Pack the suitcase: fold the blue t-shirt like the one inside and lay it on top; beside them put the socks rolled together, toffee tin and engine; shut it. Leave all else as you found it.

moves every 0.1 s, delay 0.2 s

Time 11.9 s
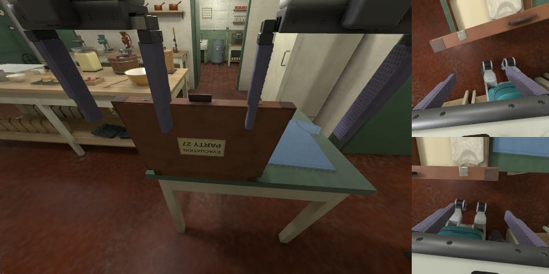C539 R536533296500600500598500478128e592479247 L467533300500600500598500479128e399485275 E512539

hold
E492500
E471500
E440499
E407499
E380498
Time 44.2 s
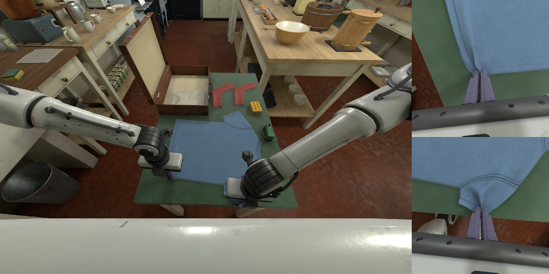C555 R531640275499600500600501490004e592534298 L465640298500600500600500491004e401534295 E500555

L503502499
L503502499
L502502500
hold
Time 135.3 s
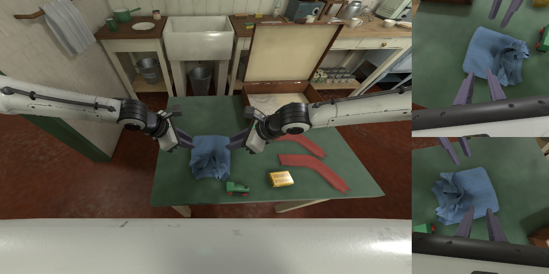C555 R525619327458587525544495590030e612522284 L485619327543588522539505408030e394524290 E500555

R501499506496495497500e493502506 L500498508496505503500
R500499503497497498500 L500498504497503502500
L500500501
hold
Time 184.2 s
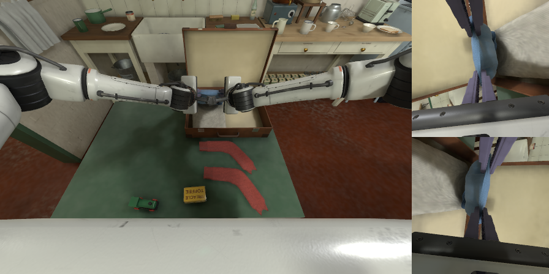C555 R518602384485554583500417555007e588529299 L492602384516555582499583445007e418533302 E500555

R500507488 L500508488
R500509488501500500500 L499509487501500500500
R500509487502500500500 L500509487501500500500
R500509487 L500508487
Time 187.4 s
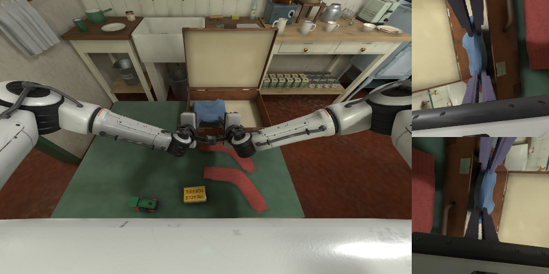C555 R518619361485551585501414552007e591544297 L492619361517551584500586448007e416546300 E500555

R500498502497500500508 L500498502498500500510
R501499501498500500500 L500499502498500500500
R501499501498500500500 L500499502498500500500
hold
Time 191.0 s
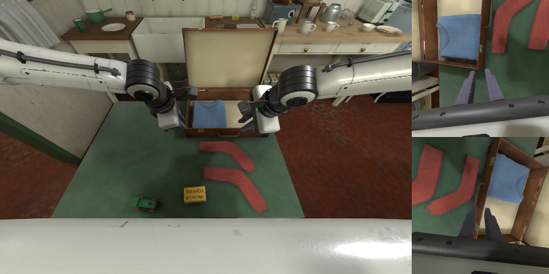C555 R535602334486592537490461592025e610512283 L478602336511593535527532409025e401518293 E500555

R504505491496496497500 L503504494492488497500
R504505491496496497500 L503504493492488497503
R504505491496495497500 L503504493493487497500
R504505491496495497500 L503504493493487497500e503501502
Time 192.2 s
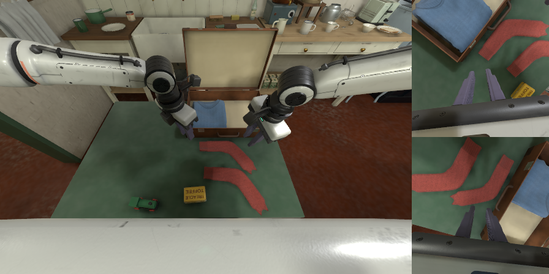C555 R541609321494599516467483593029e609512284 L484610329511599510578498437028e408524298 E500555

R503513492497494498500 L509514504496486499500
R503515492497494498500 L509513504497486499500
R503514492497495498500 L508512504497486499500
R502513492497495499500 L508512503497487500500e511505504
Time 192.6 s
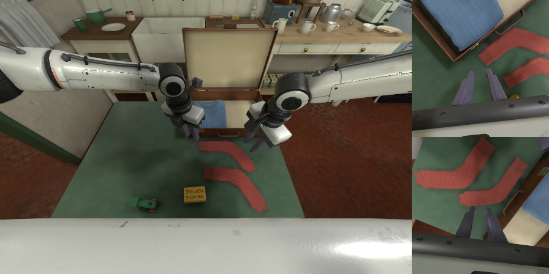C555 R543615317497600510457490590029e608514286 L488616331510599506591493459032e413528300 E500555

R502514492497495499500 L508512503497487500503e512504504
R502513493497495499500 L508512503497487499500
R502512494497495499500 L507511503497487499500
R502512493498495499500 L507510503497488500500
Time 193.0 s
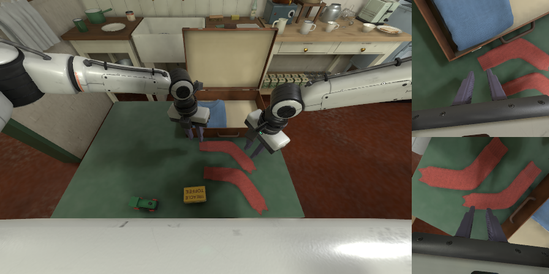C555 R544620314498600505451494587029e607517287 L491621332510599504597491476032e418531302 E500555

R502512493498495499500 L507510504497488500504
R502512493498495499500e498510503 L508511503497489499500
R502511495498496499500e500512502 L507510503497490499500
R501506497498497499500e501509501 L504506502498493500500
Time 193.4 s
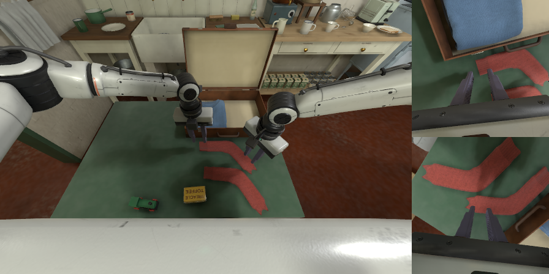C555 R545625311500600502444498583029e606520288 L494626333510600500599490495036e423534303 E500555

R501502499
hold
hold
R499504500 L500504500
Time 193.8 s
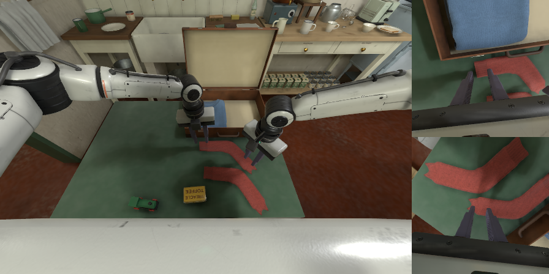C555 R545627310500600500442500581029e607522289 L495627334510600499600490502036e425536303 E500555

R499509501 L501509500501501499500
R500511501 L501512499
R500512501 L500512499
R499512501 L500512500
R499512501e501511501 L501512500
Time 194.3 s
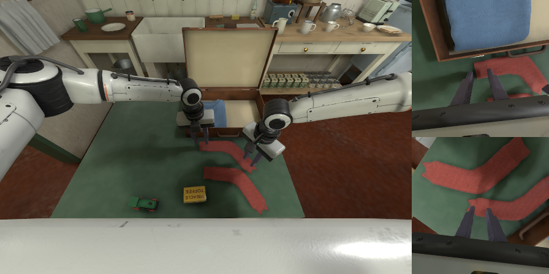C555 R545630311501600500442500581029e605525290 L496631333511599500599489501036e425538303 E500555

R500511501e502513500 L501511500
R500509501e503512499 L501510500501500500500
R500505501501500501500e501508499 L500506500
R500502500
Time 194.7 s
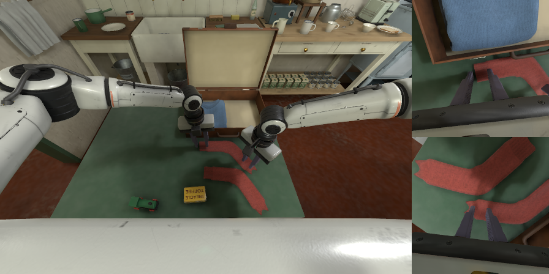C555 R545636311500600500442500581029e605530290 L496636334511599500599489501036e426541303 E500555

hold
hold
hold
R500501500 L500501500
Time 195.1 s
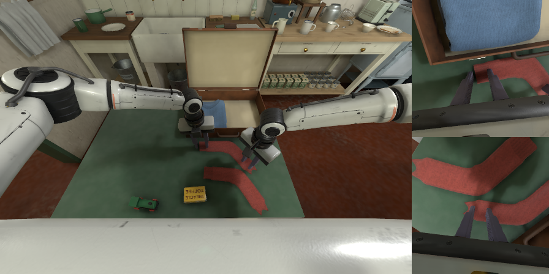C555 R545637311500600500442499581029e606531290 L496637334511599501599489501036e426541303 E500555

R500502500 L500503499499500500500
R500503500 L500503499
L501503500
R500501500
R500502500 L500501500
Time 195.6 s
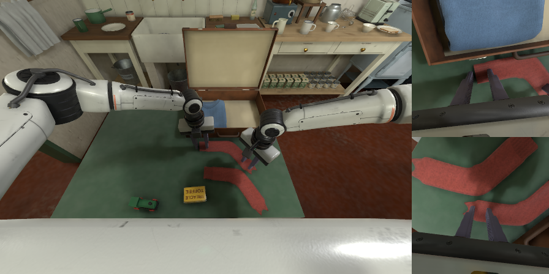C555 R545638311500600501442499581029e606531290 L496638333511599500599489501036e426542303 E500555

L500501501
R500502500 L500502501
R500502500
R500502500
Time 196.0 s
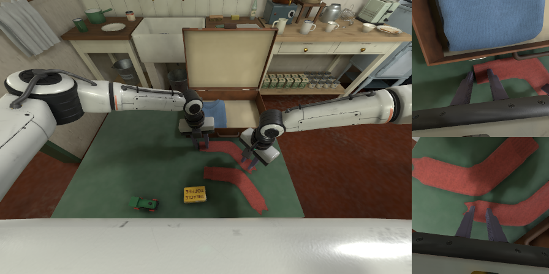C555 R545638311500600501442499581029e606532290 L496639333511599500599489501036e427543303 E500555

hold
R500501500500500500497 L500502500500500500496
R500502500
hold
hold
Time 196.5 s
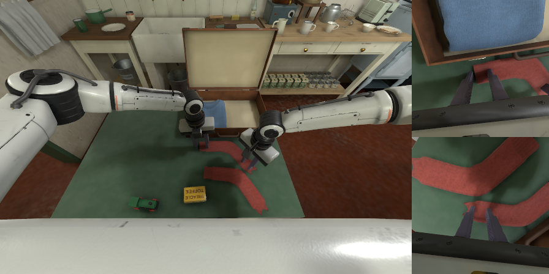C555 R545639311500600501442499581029e606532290 L496639333510599500599490501032e427543303 E500555

L500502500
L500503500
R500502500499500500497 L500503500500500499496
L501502500500500498500
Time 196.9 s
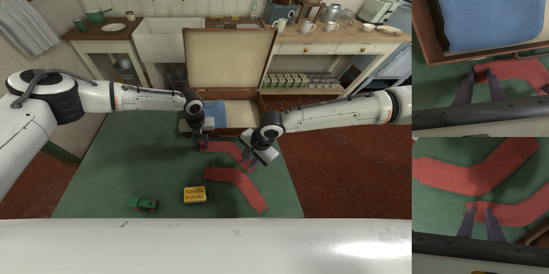C555 R544639311500600501442499581023e606532290 L496639334510600500600490501029e427543304 E500555

R500502501500500500496 L504502500500500497496
R499502501 L505502500500500497500
R499502501500500500497 L505502500500500497494
L506502500500500496500
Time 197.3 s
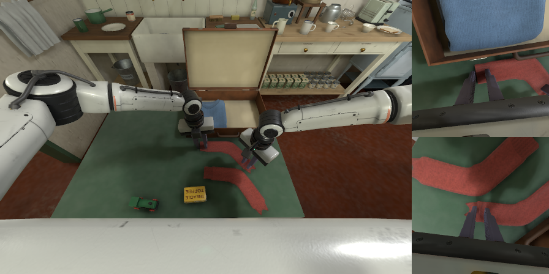C555 R544639312500600501442499582019e605532291 L496639334512599500599488501025e426543303 E500555

R499503501500500500496 L504502500500500496496
R499503502 L504502500500500496500
R499502502500500500497 L504502500500500497496
L505502500500500497500
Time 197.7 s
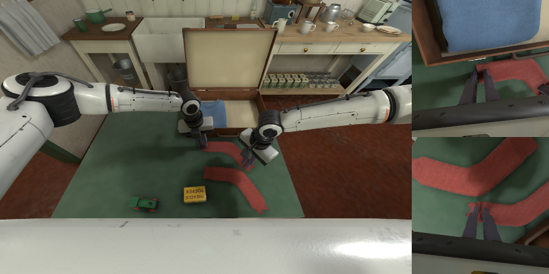C555 R544639312500600501442500582013e605532291 L497639334516599500599484501016e424544303 E500555

R499502502500500500497 L504501500500500497496
L505501500500500496500
R499503502500500500497 L503501500500500496497
L504501500
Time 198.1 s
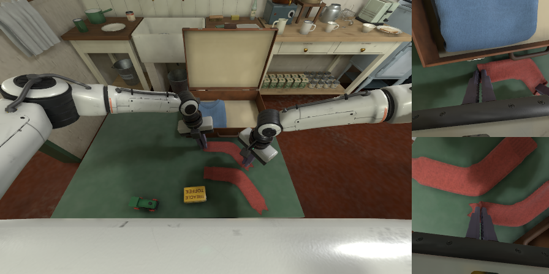C555 R544639312500600500442500582004e604532291 L498639334520598500598480501007e422545302 E500555

R499502502 L502502500500500498500
hold
R499502503 L500502500500500499500
R499502503
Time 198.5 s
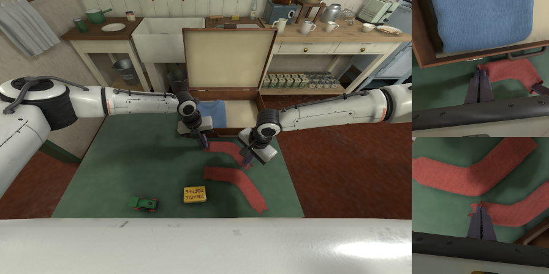C555 R544639312500600500442500582002e604532291 L500638334524597500597476501002e421545302 E500555

R498502503
hold
R499502502
hold
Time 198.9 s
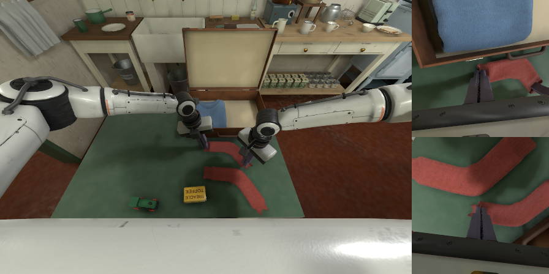C555 R543639313500600500442500582002e604532292 L500638334524597501597476501002e421545302 E500555

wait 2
R499497502 L500497500
R500492502 L500492500
R500487499 L501488499
R500484497 L501484498500501500500
R501482494 L500481496
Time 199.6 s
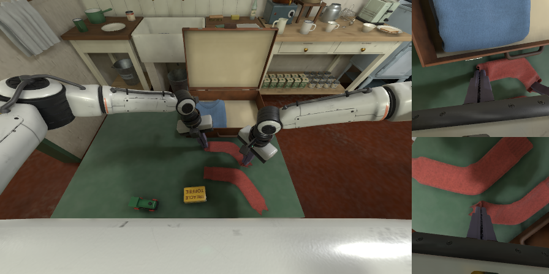C555 R543634313500600501442500582002e605531291 L500634333524597500597476501002e420544302 E500555

R501481492500501500500 L501481493
R501482490 L501482491500501500500
R501483488499501500500 L502482489
R502484485499501500500 L502484487499501500500
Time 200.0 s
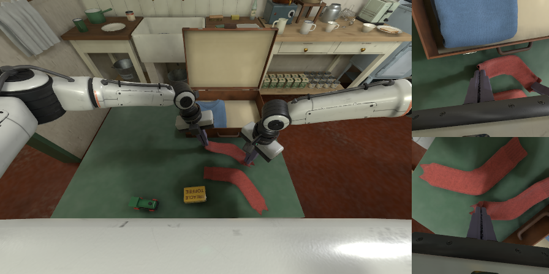C555 R543627310500600501443499582002e608527288 L500627330524597500597476500002e418540302 E500555

R501486483500501500500 L502486485499501500500e498490500
R501490482500502500500 L502490484500502500500e498490500
R502493481e506494494 L503493483
R502498479499501500500e504495496 L503498482500502500500
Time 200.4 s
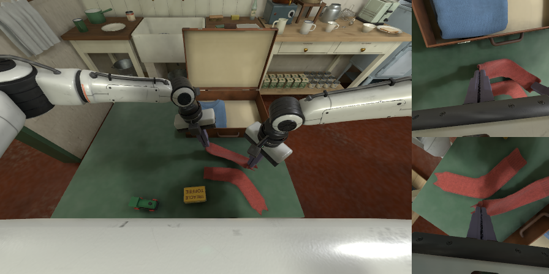C555 R544621302500600501445499583002e611524285 L501621324524597500597476498002e416535301 E500555

R502502479499502500500 L503502481499502500500
R501508479 L503508481499502500500
R501511480500502500500 L503510482
R502513480 L503512483500501500500
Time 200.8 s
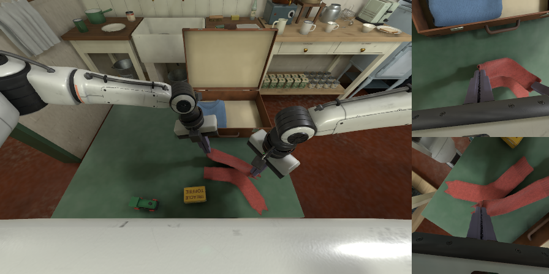C555 R545623292500600500447500585002e613524283 L503622315524597498597476495002e416535301 E500555

R502514481500501500500 L503514484500502499500
R501514483500501500500 L503515484
R501515483499501500500 L502515485500501500500
R501514485500501500500e502516499 L502514487500502500500
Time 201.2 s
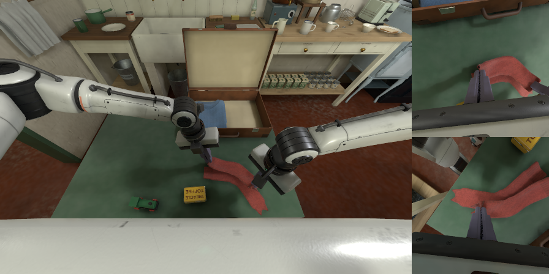C555 R545628285500600500449499586002e614528283 L504628308525597498597475493002e416538301 E500555

R501514487500501500500e503520497 L502513488e500506500
R501512488500501500500 L502512490e505504501
R501511490500501500500 L502511491500501500500e505504501
R501510492500501500500 L501511492e503507500
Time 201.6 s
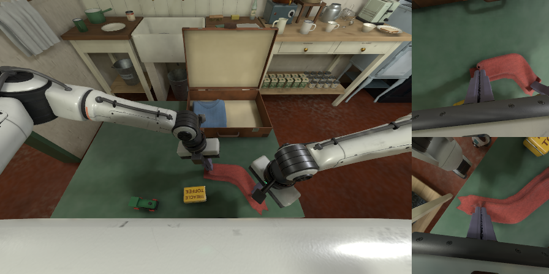C555 R546634279500600500450500587002e614535283 L505633303525597498597475492002e418541301 E500555

R500508494 L500508495
R500506497 L500506498
R500504499 L500504500
R500502500
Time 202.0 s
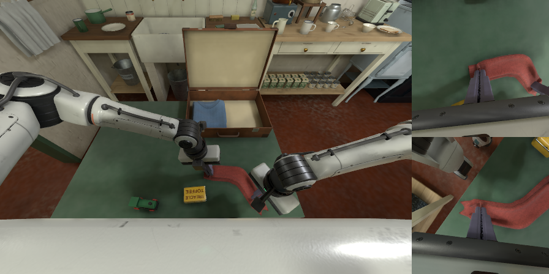C555 R546637276500600500451500587002e614538283 L505637301525597497596475491002e419543301 E500555

hold
hold
R500501500500500500510 L501498500501500502507
R500501500500500500514 L501496500501499503514
R501500498 L501496501500499503500
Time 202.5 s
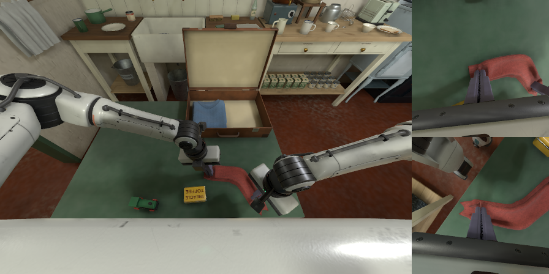C555 R546638276500600501451499587002e614539283 L505637301523597498597477491002e420543302 E500555

R502500497500500500516 L499498501500500503520
R502500497 L497499501501500504500
R502501497500500500508e504506495 L496500500500500503508
R502501497 L496500500500500503500
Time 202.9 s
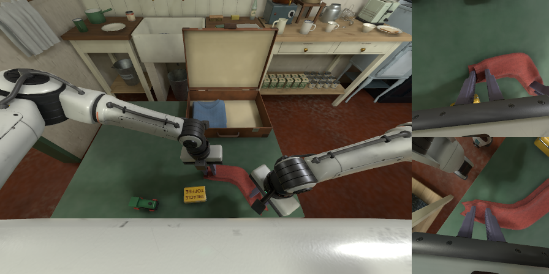C555 R547638275500600501451499587032e615539282 L504636301518598499598482491032e422541303 E500555

R502500497 L495500500500500503508
R502500496 L496500500500500503500
R502501496 L496500501500500503500
L495500501501500503500
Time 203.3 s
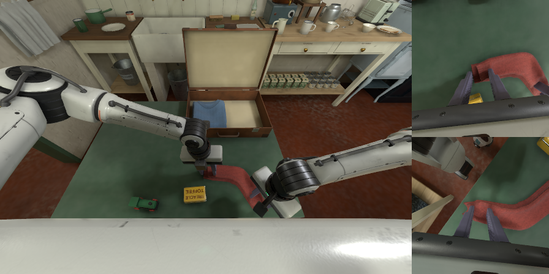C555 R547638274500600501451499587032e616540281 L503636301514599499599486491040e424541303 E500555

R500499499 L495500500501500503500
R500491500
R501483501
R502480503499501501500
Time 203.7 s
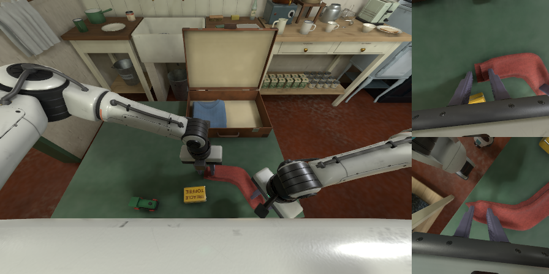C555 R548636273500600500451499587032e617540280 L501636301511599500599490491040e425540303 E500555

R503480505499502502505
R507481509498503504500
R509481513497504505509
R510481515497504506500
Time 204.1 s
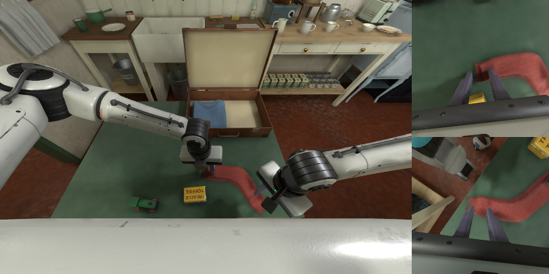C555 R550628276496600499453499588032e622534274 L501636301510599500599490491040e425540303 E500555

R511482515497504506511
R510482515497505506500
R509482515497505506503
R509482514497504505500
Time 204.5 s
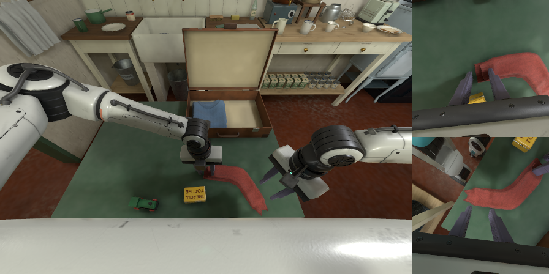C555 R554619282487599495460499591044e630530261 L501636301511599500599490491040e424540303 E500555

R509483513498504505503
R509485512498504505500
R508487510498503504500
R504492506
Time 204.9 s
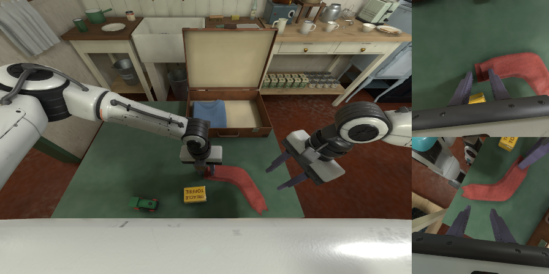C555 R558611289477597492466500594050e634529252 L501636301510599500599490491040e424540303 E500555

R501497502499501501500
hold
R500501500500500500500
L500501500
